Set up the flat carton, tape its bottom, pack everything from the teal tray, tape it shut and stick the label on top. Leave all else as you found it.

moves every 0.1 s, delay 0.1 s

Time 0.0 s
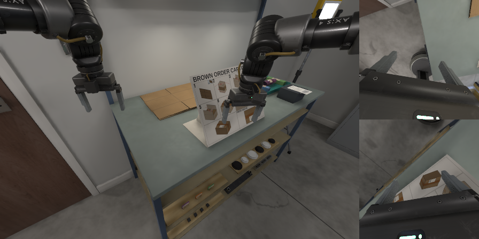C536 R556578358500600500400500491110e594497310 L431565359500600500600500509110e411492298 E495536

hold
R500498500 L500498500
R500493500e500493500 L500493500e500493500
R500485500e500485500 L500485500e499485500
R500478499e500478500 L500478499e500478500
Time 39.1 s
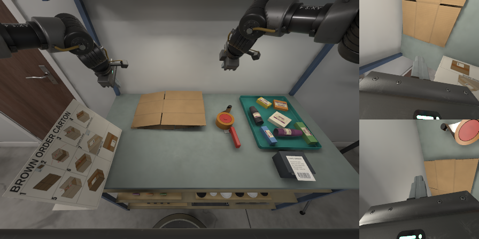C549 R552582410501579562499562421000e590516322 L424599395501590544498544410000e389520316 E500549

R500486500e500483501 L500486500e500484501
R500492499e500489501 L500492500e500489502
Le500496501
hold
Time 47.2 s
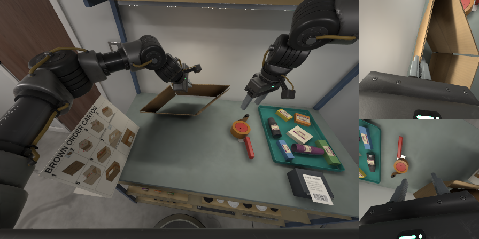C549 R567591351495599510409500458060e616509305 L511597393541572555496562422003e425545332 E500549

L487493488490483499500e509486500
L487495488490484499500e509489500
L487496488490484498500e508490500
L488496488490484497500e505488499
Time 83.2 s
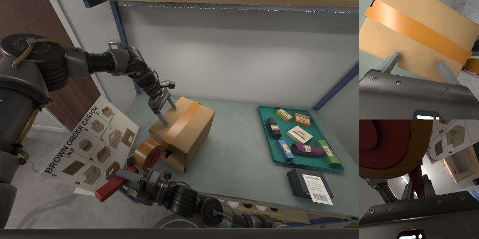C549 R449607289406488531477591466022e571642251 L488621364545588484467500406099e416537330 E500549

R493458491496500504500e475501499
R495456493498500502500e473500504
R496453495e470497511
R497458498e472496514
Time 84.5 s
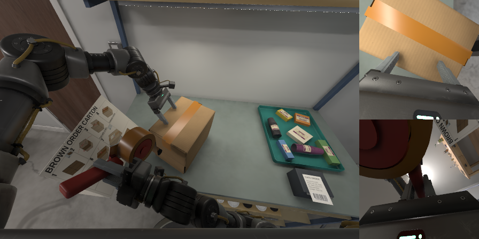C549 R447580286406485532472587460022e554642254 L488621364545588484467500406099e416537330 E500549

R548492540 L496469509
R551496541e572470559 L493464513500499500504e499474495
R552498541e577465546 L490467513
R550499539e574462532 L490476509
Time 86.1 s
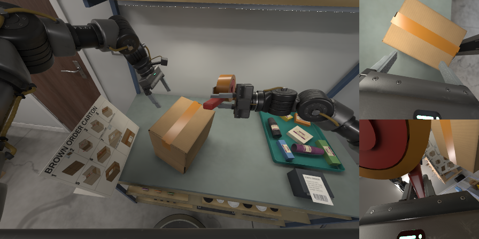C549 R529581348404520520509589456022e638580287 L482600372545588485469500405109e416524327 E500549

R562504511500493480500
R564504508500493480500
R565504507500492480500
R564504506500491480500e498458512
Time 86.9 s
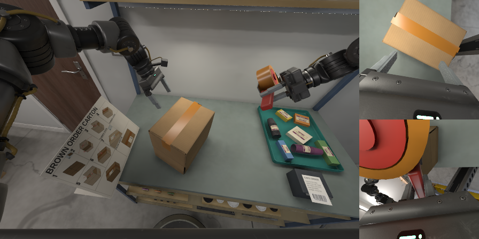C549 R581587355424565499560570461022e641547291 L482602372544588485469500405109e416525327 E500549

R533556502499490479500e478476522
R519562501499490479500e477490524
R509567498499490480500e478507524
R505568498499490481500e477516525
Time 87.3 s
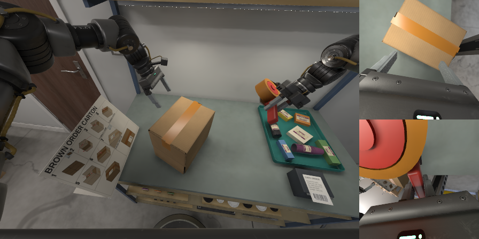C549 R594608355444582487580549467022e633535300 L482600372544588485469500405109e416524327 E500549

R504569497499489481500e473520528
R504568498499489481500e470524528 Le500501500
R504568498499489481500e466528527
R504568498498490481500e462534527 Le500503498
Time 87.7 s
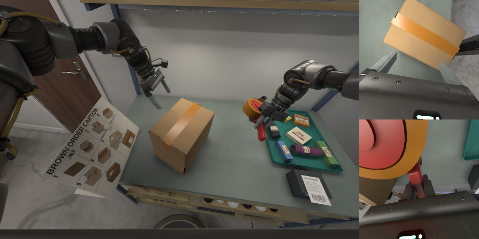C549 R596637355469592477594526478022e622544312 L482602372544588485469500405109e416524328 E500549

R504565499498490482500e458539526
R504564497498490483500e456548522 Le500505498
R502540499499492488500e470531513
R500520498e488516506
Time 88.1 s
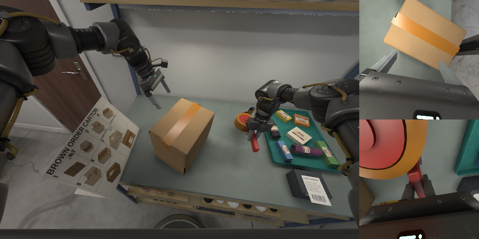C549 R598663354494595469599502489022e604560322 L482602372545588485469500405109e416524327 E500549

R500502501e501500502
Re503498500
hold
R499499500502500501500
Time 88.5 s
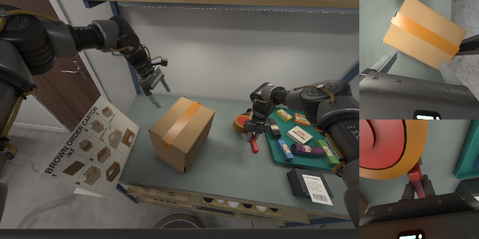C549 R598664354498595469600499491022e600563324 L482601372544588485469500405109e416525328 E500549

hold
R500499501
hold
hold
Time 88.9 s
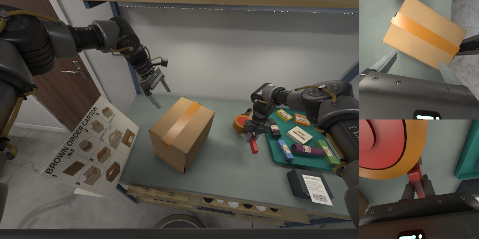C549 R598665354497595469600500491022e601563323 L482601372544588485469500405109e416525327 E500549

L499499498
hold
hold
hold
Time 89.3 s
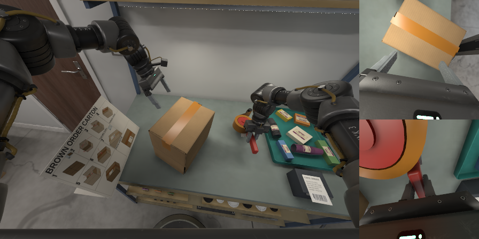C549 R598665354497595469600500491022e601563323 L482601372545588485469500405109e416525327 E500549

R500516501
R500532501
R500535500
R501525501
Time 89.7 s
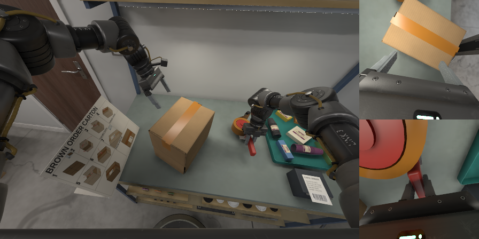C549 R597673354497595469600500491022e597569324 L482601372544588485469500405109e416525328 E500549

R500515501
R500510500500500500538
R500504500
hold
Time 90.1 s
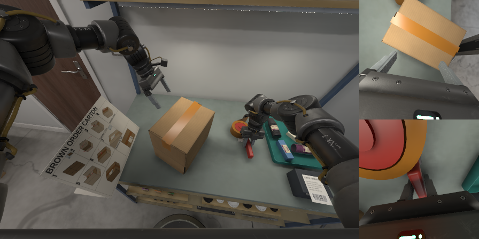C549 R598679354497595469600500491034e593576324 L482601372544588485469500405109e416525328 E500549

hold
hold
hold
R500497500
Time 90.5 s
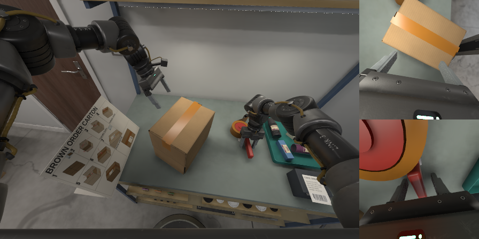C549 R598679354497595469600500491060e592577323 L482601372545588485469500405109e416525327 E500549

R500485500
R500470500e522475499
R500456500
R500452499
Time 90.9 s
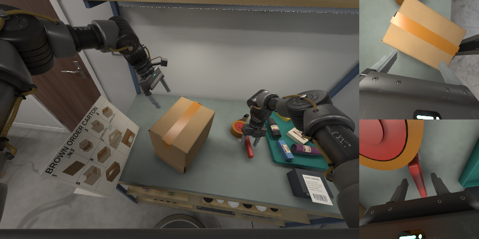C549 R598671354497595469600500491060e596571323 L482601372545588485469500405109e416524327 E500549

R500467499
R499487499
R499499499
hold
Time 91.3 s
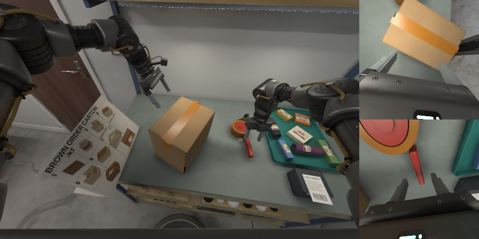C548 R598660354497595469600500491060e603561323 L482600372545588485469500405109e416524328 E500549

hold
hold
hold
R501500499
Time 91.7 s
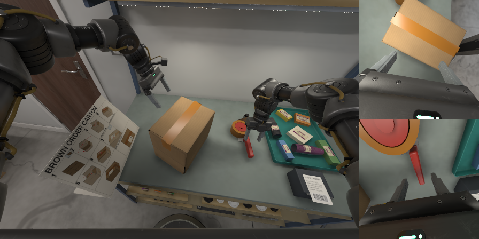C549 R598660354497595469600500491060e603561323 L482600372545588485469500405109e416524327 E500549

R501500499
hold
hold
hold
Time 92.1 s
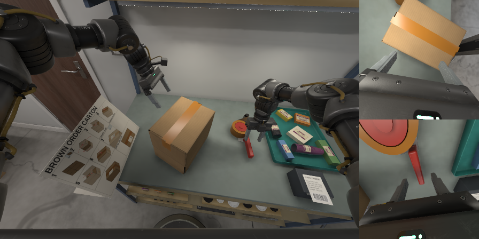C549 R598660354497595469600500491060e603561323 L482600372545588485469500405109e416524327 E500549

R479482497499507504500
R457465495497514507500
R446454494496517509500e512470497
R445455492495517510500e511470497
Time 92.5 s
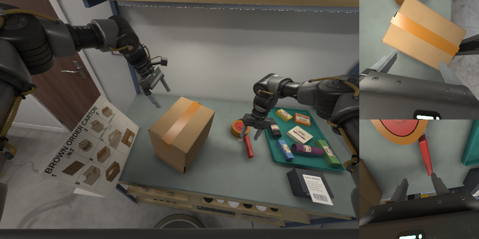C549 R587651352487594468598506479060e606557322 L482600372545588485469500405109e416524327 E500549

R445454492494517510500e509475495
R446455493493517510500e508481496
R446454493492517511500e508485495
R446453493491517511500
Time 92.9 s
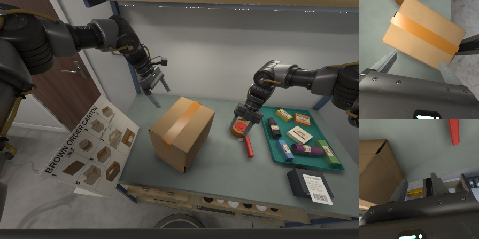C549 R565633350467588466588516456060e610546320 L482600372545588485469500405109e416524327 E500549

R446454493490517510500
R446454493490516510500
R445453494489516510500
R450456494489514510500
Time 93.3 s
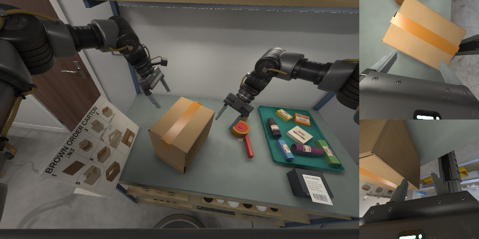C549 R543614347448578465573519435060e612545319 L482600372545588485469500405109e416524327 E500549

R467471496493509507500
hold
R498498500499501501500
hold
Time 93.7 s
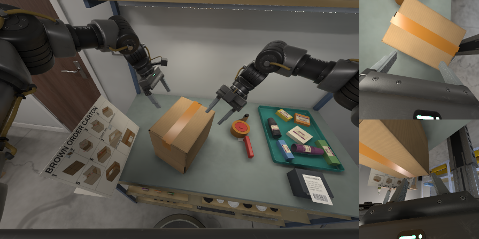C549 R532604346439571465564519426060e613546319 L482600372545588485469500405109e416524327 E500549

hold
B500500497
B500500486
B500500471
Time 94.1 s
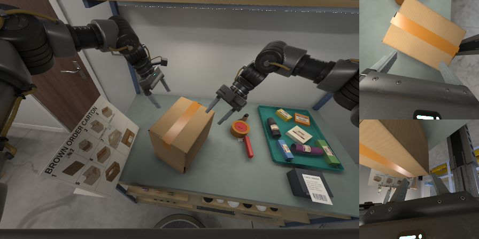C549 R532604346439571465564518425060e612546319 L482600372545588485469500405109e416524327 E500549

R503500499 L503500499 B500500456
L505500500 B500500444
R504500499 B500500434
R502500499 L503499499 B500500428
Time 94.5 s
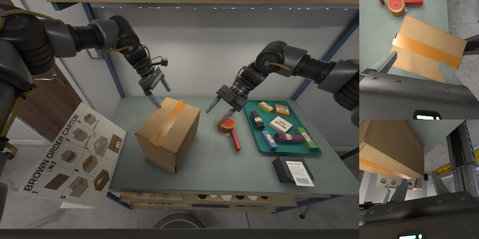C549 R532604346439571465564518425060e610546321 L482601372545588485469500405109e414525325 E500549

B500500426
B500500427
B500500430
B500500439
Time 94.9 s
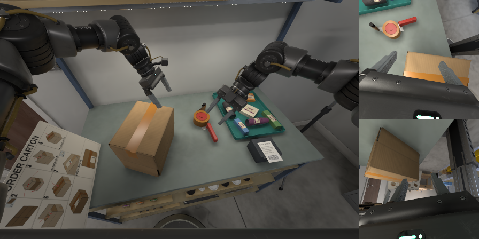C549 R532604346439571465564518425060e610547321 L482600372545588485469500405109e414524325 E500549

L499500500 B500500449
L498500500 B500500462
L497500500 B500500476
R497500500
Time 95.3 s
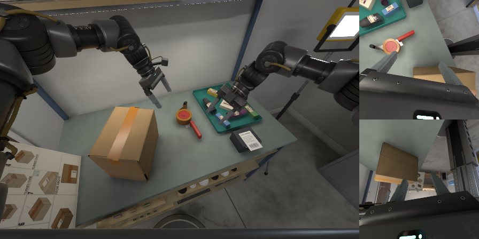C549 R532605346438571465564519425060e611547319 L482600372544588485469500405109e415524327 E500549

R496500500 L496500500
hold
hold
hold
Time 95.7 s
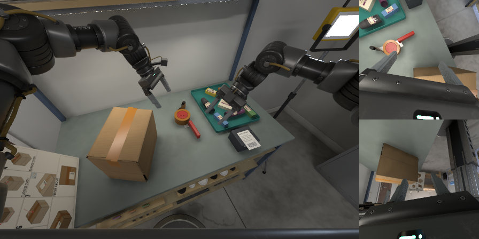C549 R532605346439571465564518425060e613547318 L482601372545588485469500405109e416524327 E500549

hold
R501501500 L501501500
R499506500e500506500 L499506500e500506500
R499514500e500515500 L499514500e500514500
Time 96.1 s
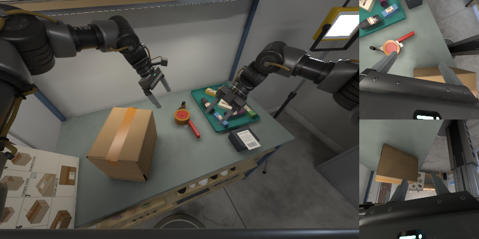C549 R532605346439571465564519425060e612547319 L482601372544588485469500405109e416524328 E500549

R499522500e500522500 L499522500e499522500
R500527500e500525500 L500527500e500525501
R501526500e500524500 L501526500e500524501
R501521500e500521500 L501522500e500521500
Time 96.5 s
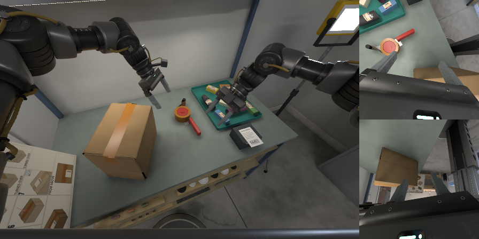C549 R532607345439571465564518425060e612548319 L482602372544588485469500405109e416526328 E500549

R500520500e500520500 L500520500e500521500
R499519499e500520500 L499519499e500520500
R499514499e500517500 L499514499e500517499
R500506500 L500506500
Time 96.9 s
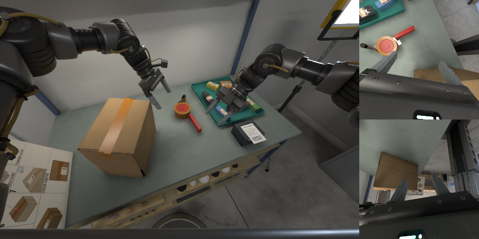C549 R532606346439571465564518425060e612547319 L482602372544588485469500405109e416525328 E500549

hold
hold
hold
hold
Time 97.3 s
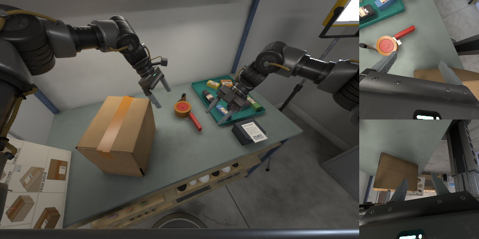C549 R532605346439571465564518425060e612547319 L482601372545588485469500405109e416525328 E500549

R487505499499504502507 L495476498499498494500
R475510498498509503513 L487454495498496489500
R468511496497511504500 L467455489498494486500
R466510496497512504507 L449473482498495485500
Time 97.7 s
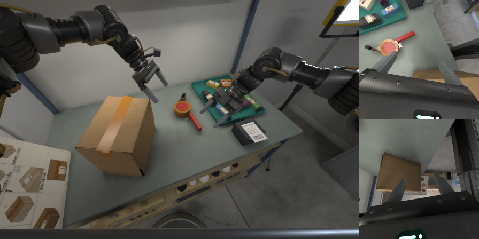C549 R525608345434568468558519420073e612551318 L478589370553583486473501404109e409522325 E500549

R466511497497512505500 L439489480498495485500
R467512498497511505507 L437495480497495485500
R469512498496511505500 L438498480497495485500e437520459
R470511498496511505506 L440497479497496485500e445518457
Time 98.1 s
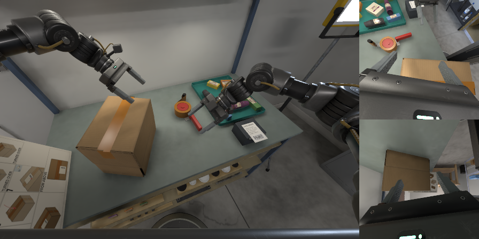C549 R513612344426563476543518411086e612562318 L455584363570570489481503402109e380528313 E500549

R470511497496511506500 L440497478497496485500
R469511497496510506507 L439497479497496485500
R469512497496510506500 L438498480496496485500
R469512498496510506506 L438500480496496485500
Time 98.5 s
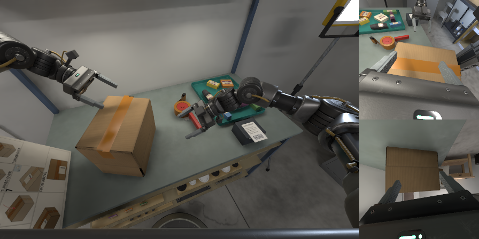C549 R499616343418556484528515405099e608573318 L429583354584553491487503401109e359535295 E500549

R470512498496510506500 L442509481496497486500
R470511498496510506505e488524496 L448521483497497487500
R470511497495510506500 L463539488498498492500
R470511498495510506500 L477555492
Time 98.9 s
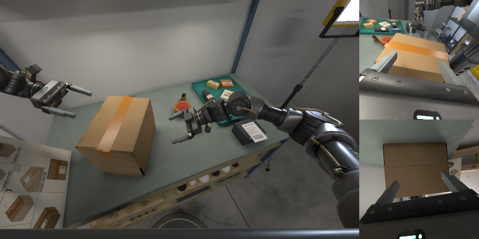C549 R487621342412548493513511401110e603584316 L406588347593536494493500400109e350542283 E500549

R470512498495510507500 L490565497499500499500
R470512499495509507500 L497568499
R470511498495509507500 L501567500
R472510497496508507500 L500562500
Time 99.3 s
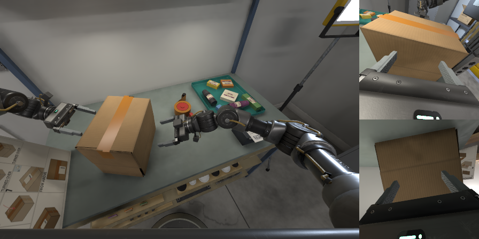C549 R474626341408539502500503400110e596595313 L402614345594533493493499400109e352553286 E500549

R483507497497506505500 L500540499
R494502499 L501516499
L501501500501500501500
hold
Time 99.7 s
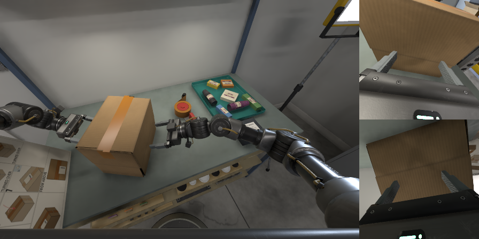C549 R468628341406534507493499400110e591602310 L402628345594534493493500400109e356562291 E500549

hold
hold
hold
R500500501 L500500502
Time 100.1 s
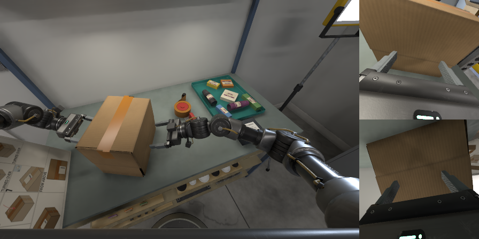C549 R468628341406534507493500400110e591602311 L402628345594534493493500400109e356562291 E500549

hold
hold
hold
hold
R491500500 L510500499
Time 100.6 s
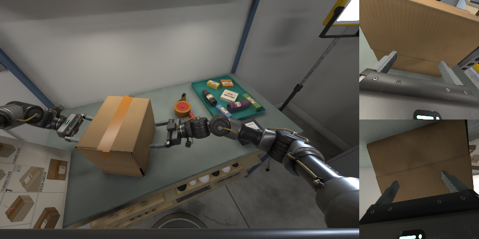C549 R468628341406534507493500400110e590602311 L402628346594534493493500400109e356562291 E500549

R483499501 L518500498
R480499501500499500500 L520499498
R485498501 L514498499
R492493501 L508493500
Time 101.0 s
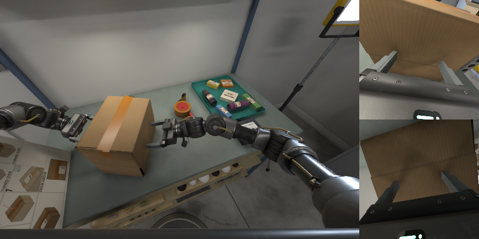C549 R462628341406534506493500400110e585603312 L407628345594534493493500400109e356563290 E500549

R496486500502500500500 L505486500501499500500
R497478501508499502500e502490506 L506478499507499498500
R497473501515498503500 L506475497514498496500
R497473501519497504500 L506474497518498494500
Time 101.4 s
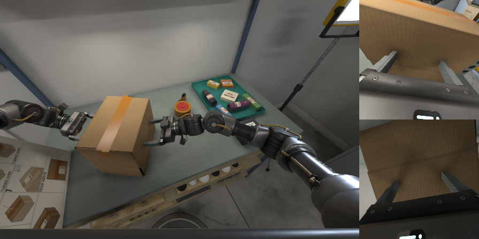C549 R462622342406533507495506400110e586599314 L409622345594533497494506400109e351561283 E500549

R497475501520497504500 L507476497520498494500
R499478502520496504500 L508479498520499495500e489499475
R500480503519496504500 L510481498520499495500e491498478
R501482503519496504500 L511483499520499495500
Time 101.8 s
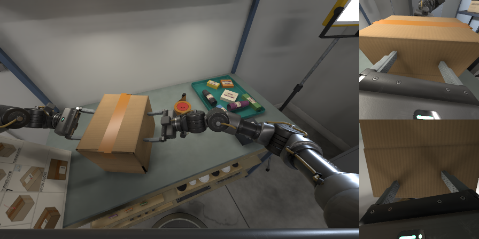C548 R462614343404527510498530405110e589597315 L410614344596527506498529404109e347561276 E500549

R501485503520496504500 L511485498520500495500
R502488502520495505500 L512488498520500496500
R503492502519495505500 L513491498520500496500
R504496503519495504500 L514494499520501497500
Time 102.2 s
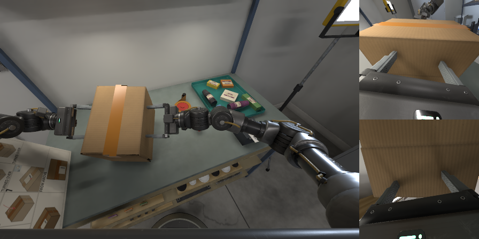C549 R464607344402519510502554416110e592596315 L412608344597519514502554416109e345561269 E500549

R505499503520495504500 L515497499520501498500
R505502504520495504500 L515500500520501498500
R505505505520495504500 L516502500521501498500
R506508505520495503500 L516506500521501499503
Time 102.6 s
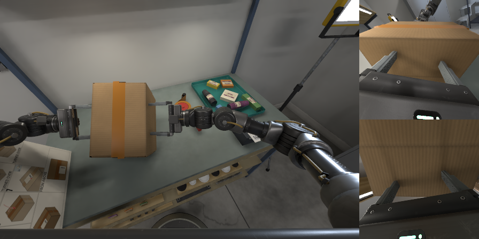C548 R468605346401510505504575434109e594596314 L415606343598511518504574433107e344563267 E500549

R507509505520495503500 L518507500520502499500
R507507505520495503500 L518506500520502500500
R507504506520495504500 L518504500520501501500
R508502506520494504500e501491505 L518502500520501501500
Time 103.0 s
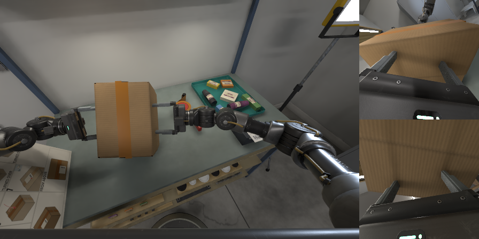C548 R472607347400504499505590456109e596595314 L420607343598504518504590456110e345567269 E500549

R508500505520494504500 L519500500519502502500
R508498503520494504500 L519499500519502502500
R508498502520494503500 L518499499519502502500
R508499502520493503500 L518500499519502503500
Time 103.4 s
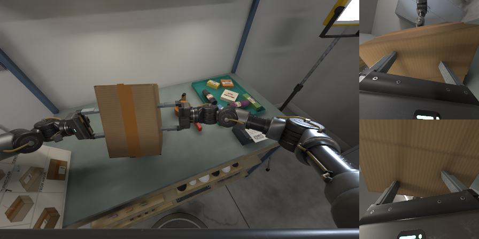C549 R477607349401500489502599486110e597590316 L426607342599500517502599486110e347569271 E500549

R508500502519493503500 L518501499519502503500
R508501502519492503500 L518503500519502504500
R508502502519492503500 L518503500518502504500
R509503501520492503500 L518504500519502505500
